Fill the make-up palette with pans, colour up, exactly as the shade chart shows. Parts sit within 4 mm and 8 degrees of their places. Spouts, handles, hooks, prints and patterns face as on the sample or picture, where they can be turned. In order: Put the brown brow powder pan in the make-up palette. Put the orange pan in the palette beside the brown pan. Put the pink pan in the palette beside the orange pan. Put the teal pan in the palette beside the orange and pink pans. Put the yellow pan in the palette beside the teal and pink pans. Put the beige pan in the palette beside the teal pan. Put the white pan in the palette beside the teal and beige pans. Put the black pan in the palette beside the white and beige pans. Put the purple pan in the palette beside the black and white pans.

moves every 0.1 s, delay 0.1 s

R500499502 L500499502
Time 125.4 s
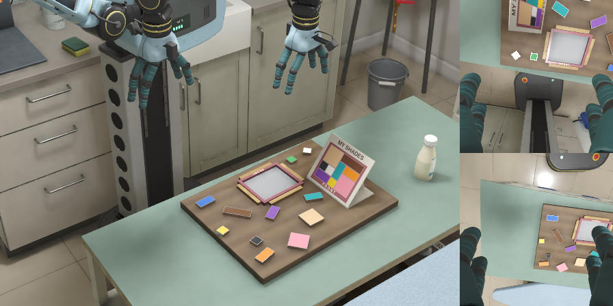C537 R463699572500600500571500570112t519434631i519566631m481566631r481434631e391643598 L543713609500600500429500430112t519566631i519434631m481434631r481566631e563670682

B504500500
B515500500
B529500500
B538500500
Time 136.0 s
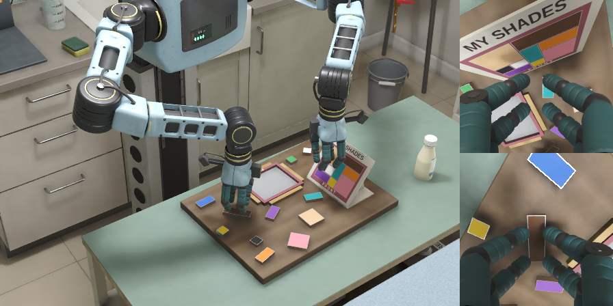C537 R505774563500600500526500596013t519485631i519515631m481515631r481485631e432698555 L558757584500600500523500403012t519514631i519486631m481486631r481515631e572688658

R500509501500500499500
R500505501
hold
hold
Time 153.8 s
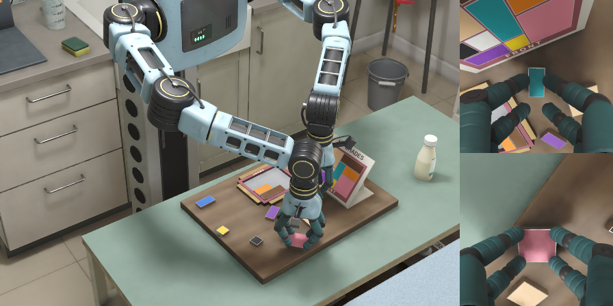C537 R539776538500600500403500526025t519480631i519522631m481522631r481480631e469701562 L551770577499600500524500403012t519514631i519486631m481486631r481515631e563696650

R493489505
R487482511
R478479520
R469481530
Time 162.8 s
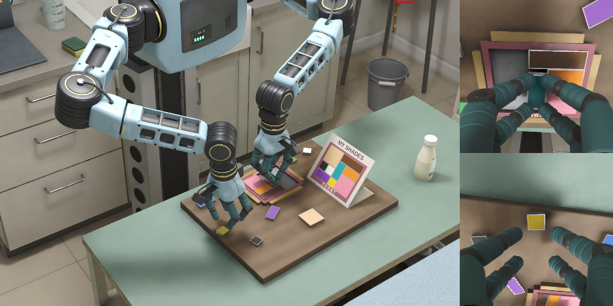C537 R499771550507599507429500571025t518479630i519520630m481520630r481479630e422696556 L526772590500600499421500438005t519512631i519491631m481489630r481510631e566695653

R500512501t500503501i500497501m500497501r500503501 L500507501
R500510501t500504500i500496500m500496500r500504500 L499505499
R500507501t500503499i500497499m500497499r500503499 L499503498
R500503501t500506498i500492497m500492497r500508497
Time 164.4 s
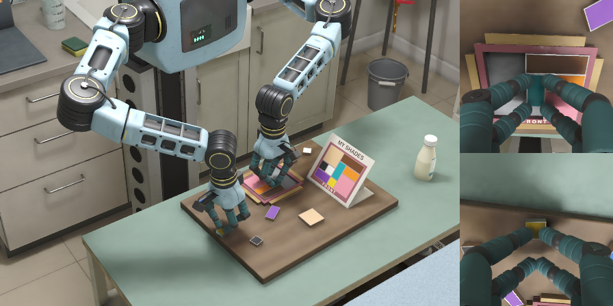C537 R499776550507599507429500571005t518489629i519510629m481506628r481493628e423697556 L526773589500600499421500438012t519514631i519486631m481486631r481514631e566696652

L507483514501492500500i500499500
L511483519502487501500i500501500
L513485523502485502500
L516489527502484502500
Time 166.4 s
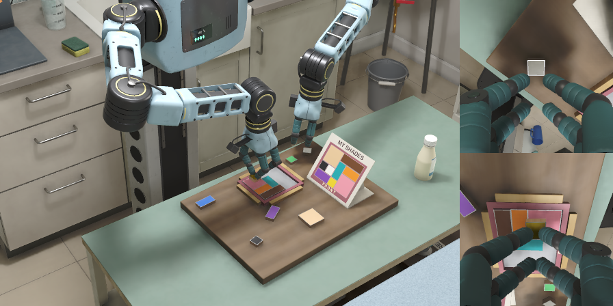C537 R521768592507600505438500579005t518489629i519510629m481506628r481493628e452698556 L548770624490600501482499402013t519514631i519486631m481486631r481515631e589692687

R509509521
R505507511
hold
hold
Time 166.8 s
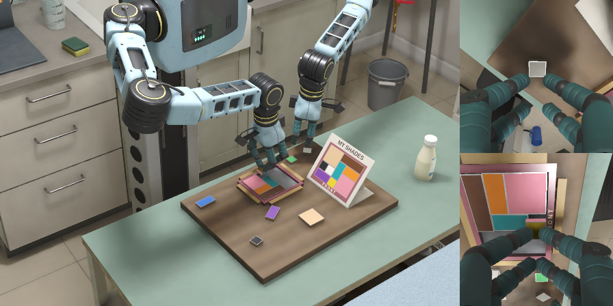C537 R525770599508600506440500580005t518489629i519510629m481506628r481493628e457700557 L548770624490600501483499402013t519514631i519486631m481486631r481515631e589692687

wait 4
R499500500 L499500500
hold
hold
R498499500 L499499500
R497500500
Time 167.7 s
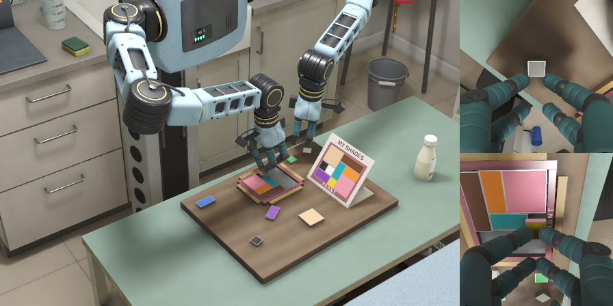C537 R525771599508599506440500580005t518489629i519510629m481506628r481493628e457700557 L548770624490600501483499402013t519514631i519486631m481486631r481515631e589692687

R497501500
R498503501
R499505501
R499507501
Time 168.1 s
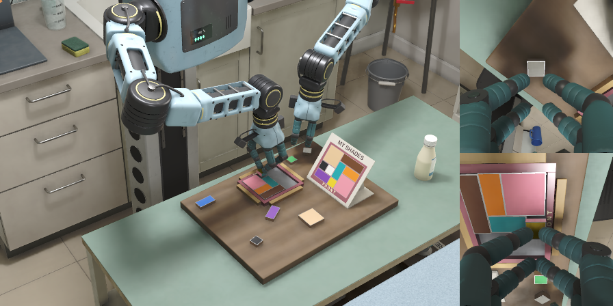C537 R524772599508599506440500580005t518489629i519510629m481506628r481493628e456700557 L548770624490600501483499402013t519514631i519486631m481486631r481515631e589692687

R499507500
R499507500
R498505500
R497503499
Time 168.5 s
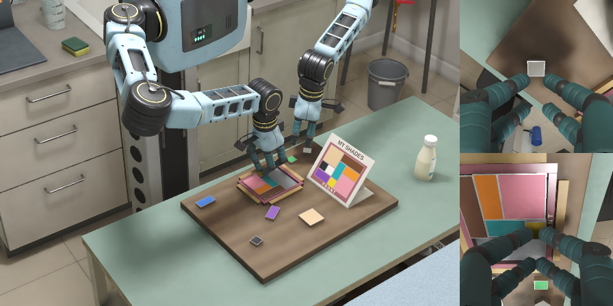C537 R524774599508599506440500580005t518489629i519510629m481506628r481493628e456702557 L548770624490600501483499402013t519514631i519486631m481486631r481515631e589692687

hold
hold
hold
hold
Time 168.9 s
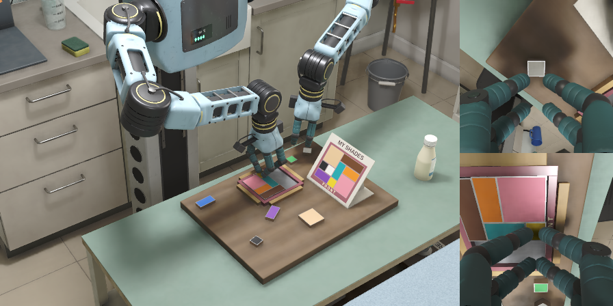C537 R524774599508599506440500580005t518489629i519510629m481506628r481493628e456702557 L548770624490600501483499402013t519514631i519486631m481486631r481515631e589692687

R499499500t500500499i500497498m500502500r500499500
R499496500t500492501i500508501m500512503r500489503
R500492499t500486501i500515501m500519503r500482503
R503486495t500487502i500515502m500517503
R507482488499500501500
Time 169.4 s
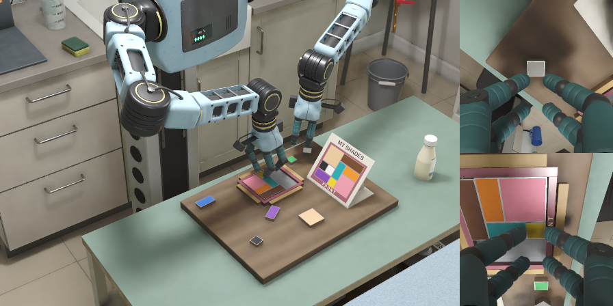C537 R524772598508599506440500580027t518477631i519521630m481521631r481479630e455701557 L548770624490600501483499402013t519514631i519486631m481486631r481515631e589692687

R514480478499501501500
R520482468498501502500
R526486459498501502500
R530490452497501503500e516491504
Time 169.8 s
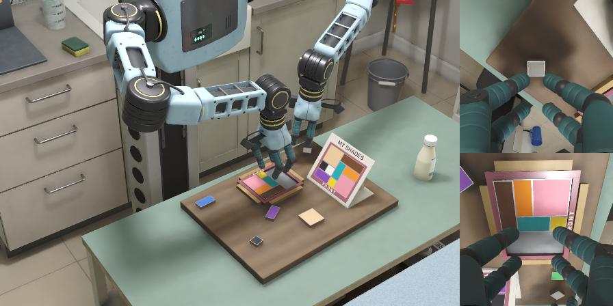C537 R530766588506600504441500581034t518475631i519525631m481525631r481475631e457698557 L548770624490600501483499402013t519514631i519486631m481486631r481515631e589692687

R532495449497501503500
R532499448497502503500
R530502450497502502500
R527505454497501502500
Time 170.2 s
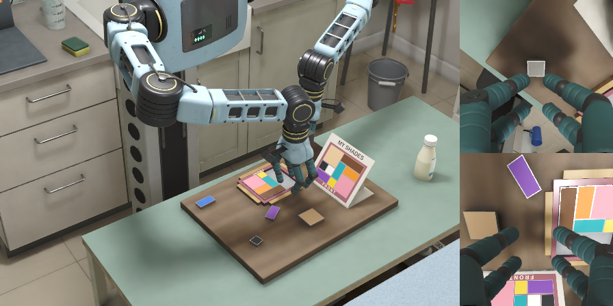C537 R541766571502600502442499582034t518475631i519525631m481525631r481475631e465697560 L548770624490600501483499402013t519514631i519486631m481486631r481515631e589692687

R522507462
R518509470498501501500
R512509480
R507509489
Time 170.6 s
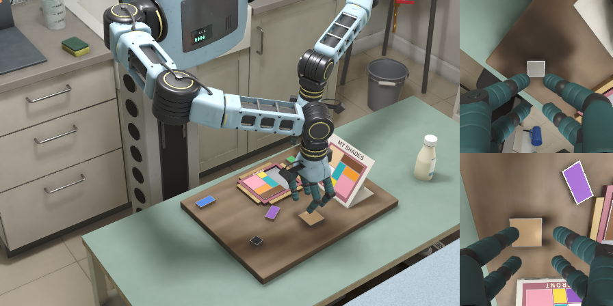C537 R548768559500600501443499582034t518475631i519525631m481525631r481475631e472698564 L548770624490600501483499402013t519514631i519486631m481486631r481515631e589692687

R502506495
hold
hold
R499500501499500500500
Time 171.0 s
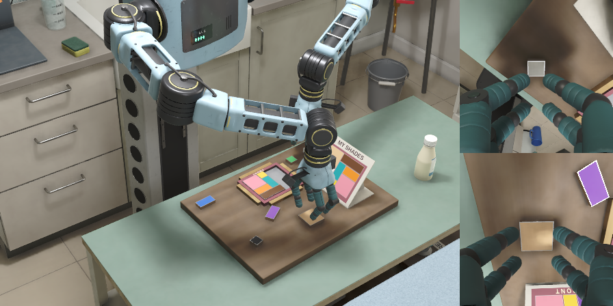C537 R548770558500600500443500582034t518475631i519525631m481525631r481475631e473699564 L548770624490600501483499402013t519514631i519486631m481486631r481515631e589692687

hold
hold
R500503501
R500507501500499500500
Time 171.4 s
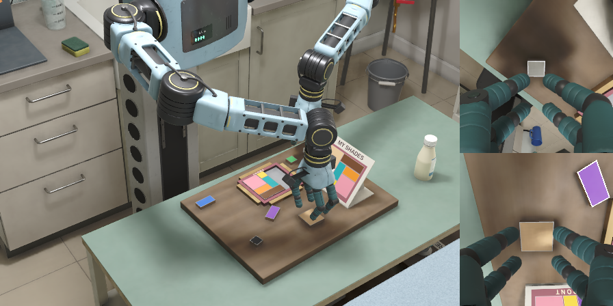C537 R548770558500600500443500582034t518475631i519525631m481525631r481475631e473699564 L548770624490600501483499402013t519514631i519486631m481486631r481515631e589692687

R499512501
R499514501
R499513501
R499510501
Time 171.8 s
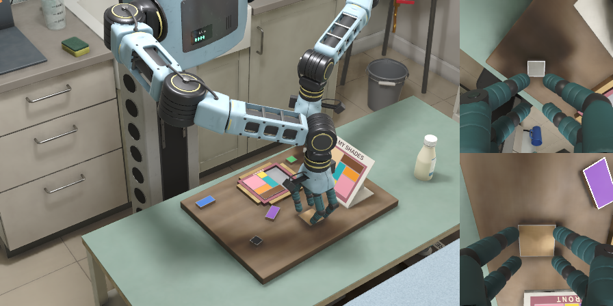C537 R548775558500600500442500582034t518475631i519525631m481525631r481475631e474701565 L548770624490600501483499402013t519514631i519486631m481486631r481515631e589692687

hold
hold
hold
Rt500505500i500495500m500495500r500504500
hold
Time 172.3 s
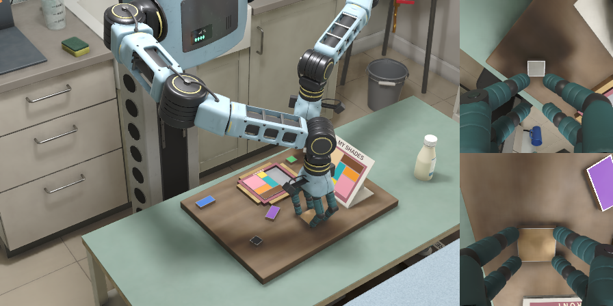C537 R548776558500600500442500582034t518475631i519525631m481525631r481475631e474702565 L548770624490600501483499402013t519514631i519486631m481486631r481515631e589692687

Rt500505500m500495500
Rt500504500i500496500m500495500r500504500
R499501500t500503499i500496499m500495499
Rt500506498i500491497m500491497r500508498
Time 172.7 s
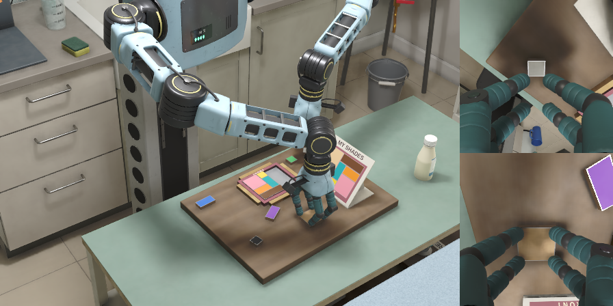C537 R548776558500600500442500582025t518479631i519521631m481521631r481479631e474702565 L548770624490600501483499402013t519514631i519486631m481486631r481515631e589692687

Rt500509497i500486496m500486495r500512496
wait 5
R499498501
R498494502
R497486506
R494479512
R490477523500499500500
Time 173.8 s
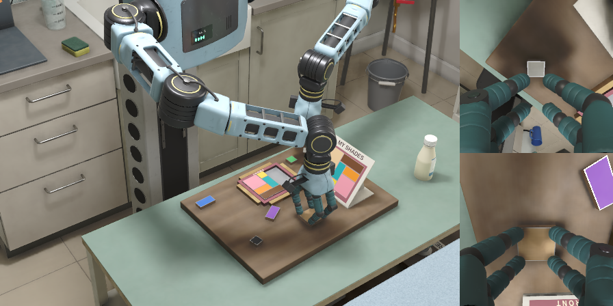C537 R548773559500600500442500582025t518479631i519521631m481521631r481479631e473700564 L548770624490600501483499402013t519514631i519486631m481486631r481515631e589692687

R486480534
R482485544500498500500
R479491551
R478497553
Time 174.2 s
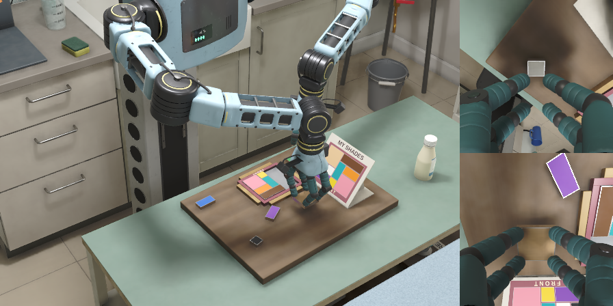C537 R544767570500600499441501581025t518479631i519521631m481521631r481479631e468697561 L548770624490600501483499402013t519514631i519486631m481486631r481515631e589692687

R479502550501499500500
R482507542
R486509533501499500500
R491510522e503503502
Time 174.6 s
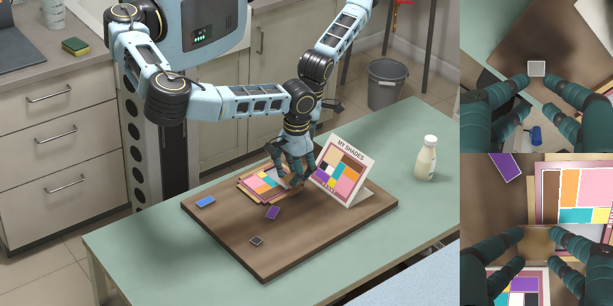C537 R537768586501600499440501580025t518479631i519521631m481521631r481479631e467698561 L548770624490600501483499402013t519514631i519486631m481486631r481515631e589692687

R495509513500499501500
R497506506
hold
hold
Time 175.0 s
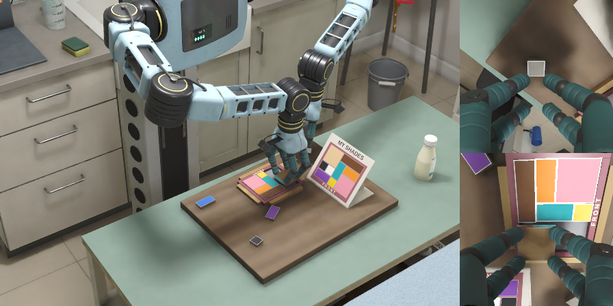C537 R536771591500600499440501580025t518479631i519521631m481521631r481479631e468698561 L548770624490600501483499402013t519514631i519486631m481486631r481515631e589692687

hold
R500501501 L499504501500502500500
R501502502500501500500 L498508501501504500500
R501504502 L498513501501504500500
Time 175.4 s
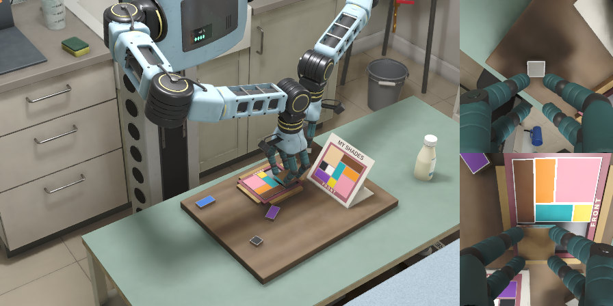C537 R536772591500600499440500580025t518479631i519521631m481521631r481479631e468699561 L548771624490600501481500402013t519514631i519486631m481486631r481515631e588692687

R500505501 L498514501501503500500
L499512501
R499502500 L499509501
R498501500
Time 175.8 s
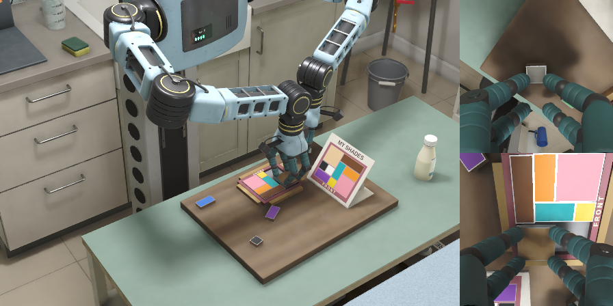C537 R536773591500600499440500580025t518479631i519521631m481521631r481479631e468699562 L548775624490599503478501402013t519514631i519486631m481486631r481515631e588694685

R497500499
hold
hold
R499500500
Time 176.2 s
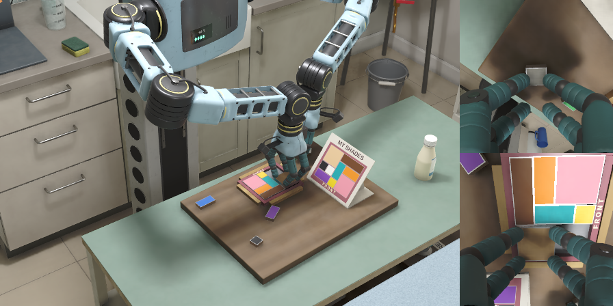C537 R536773591500600499440500580025t518479631i519521631m481521631r481479631e468699561 L547776624490600503478500402013t519514631i519486631m481486631r481515631e588695685

R500501501
R500502501
R500504501
R500503499
R500503498
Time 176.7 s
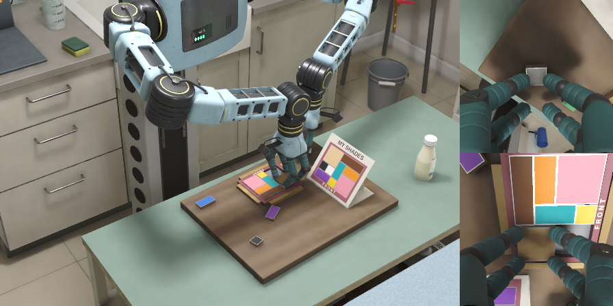C537 R536774591500600499440500580025t518479631i519521631m481521631r481479631e468700562 L547776624490600503478500402013t519514631i519486631m481486631r481515631e588695685

R500501499
hold
hold
Ri500487495 Lt500495500i500505500m500505500r500495500
R500499500t500506498i500491497m500491497r500508498 L499500501500501500500
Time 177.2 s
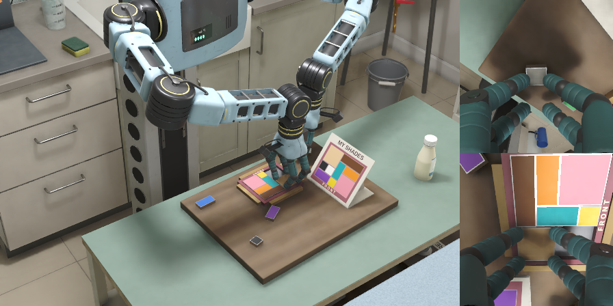C537 R536775590500600499440500580025t518480631i519521631m481521631r481479631e468700562 L547776624490600503478500402012t519514631i519486631m481486631r481515631e588695685

R500497500t500500499i500499499m500499499r500501499 Lt500495500i500505500m500505500r500495500
R499495499t500495500i500504500m500504500r500496500 Lt500495500i500505500m500505500r500495500
R499491497t500494500i500505500m500505500r500494500 Lt500499500i500501500m500505500r500495500
R497487495m500505500 Lm500505500r500495500
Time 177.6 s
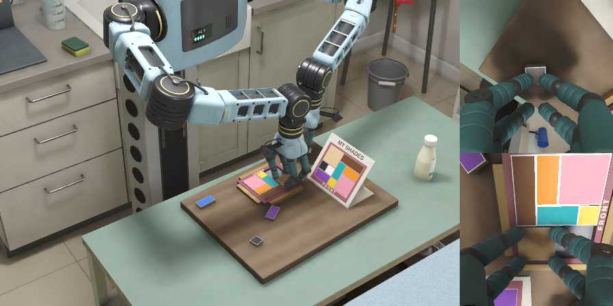C537 R536774590500600499440500580029t518477631i519522631m481522631r481478631e468700561 L547775624491600502477500403005t519510632i519489632m481492631r481509631e588694685

R495484489501499499500t500498500r500497500 Lt500496499i500505498m500503499r500497499
R493483483501498499500m500501500 Lt500493497i500510496m500507496r500493496
R490485474501497498500 Lt500490496i500515494m500512494r500489494
R488487468501496498500 Lm500512494r500489494
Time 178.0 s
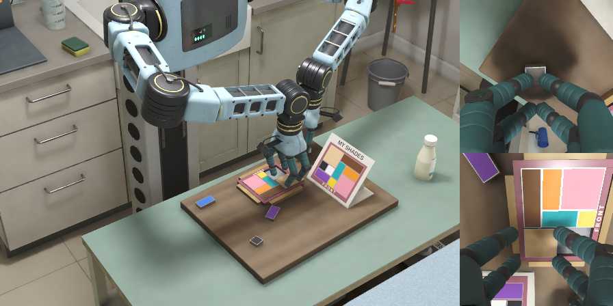C537 R535769586501600500439500579035t518474631i519525631m481526631r481474631e463697559 L547775624491600502477500403005t518510632i519489632m481494631r481506631e588694685

R486490462502495498500 Li500515493m500511494
R484492459502495498500
R484495456502495498500 L499498500
R483497455502495498500 L499494499
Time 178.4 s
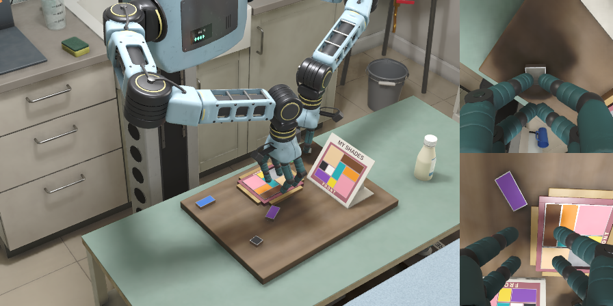C537 R530766573503600502435500576036t518474631i519526631m481526631r481474631e453696556 L547775624491600503477500403004t518509631i519489631m481495630r481506630e588694685

R483499455502495498500 L496486496500503500500
R483500456501495498500 L492480492500507500500
R484501458501496498500 L486479485500513500500
R485503460501496498500 L481481480500518501500e491490474
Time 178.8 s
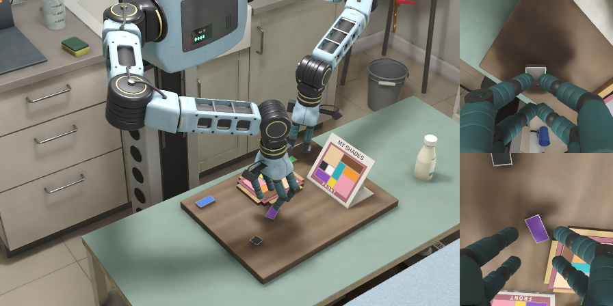C537 R524765558505600505431500572036t518474631i519526631m481526631r481474631e445696555 L546771622491600503473500404004t518509631i519489631m481495630r481506630e587692683

R486505464501496499500 L478486476500521500500e487495468
R488506470501497499500 L477490474499522500500e485497467
R490507477501497499500 L476495473499522500500e483501467
R493507483e499501500 L476498473499522500500
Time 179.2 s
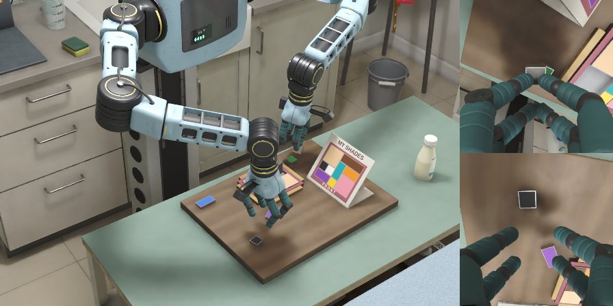C537 R520767546507599507428500569036t518474631i519526631m481526631r481474631e442697554 L539766614492599505451501413004t518509631i519489631m481495630r481506630e582691672

R495506489 L475500473500522500500
R498505494 L476503474500522500500
L477506476499521500500
L480509479499518501500
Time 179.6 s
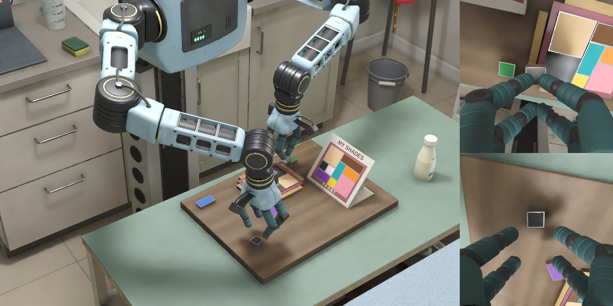C537 R518770542507599508427500568036t518474631i519526631m481526631r481474631e442697554 L530767605493599508430501429004t518509631i519489631m481495630r481506630e574692661

L486510485499513501500
L492509492499508500500
L497506497
hold
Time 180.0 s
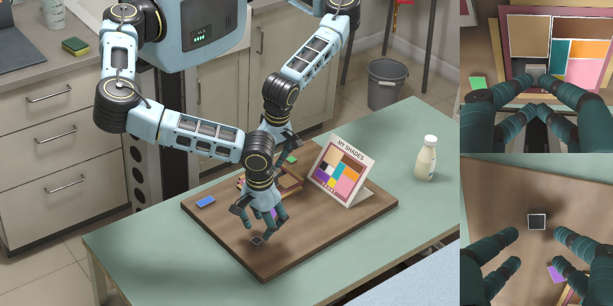C537 R518770542507599508427500568036t518474631i519526631m481526631r481474631e442697554 L526770600494599509420500440004t518509631i519489631m481495630r481506630e570695656

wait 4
L500499502
R500499502
hold
hold
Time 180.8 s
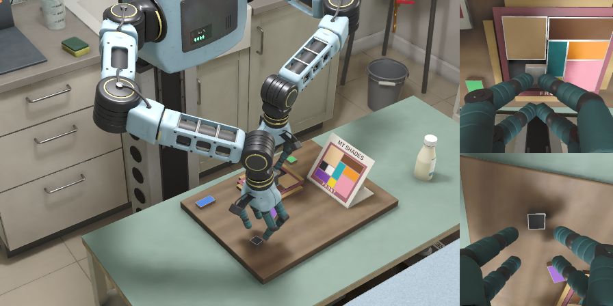C537 R518770542507599508427500568036t518474631i519526631m481526631r481474631e442697554 L526771599494600508420500440004t518509631i519489631m481495630r481506630e570695656

R500501502t500511500i500489500m500489500r500511500 L501500502500499500500
R500503502 L501501502
R500506502499499500500t500501500i500497500m500498500r500502500 L500504502
R500509502t500504499i500492498m500492498r500507498 L500506501
R499511501t500502500i500498500m500498500r500501500 L500508501
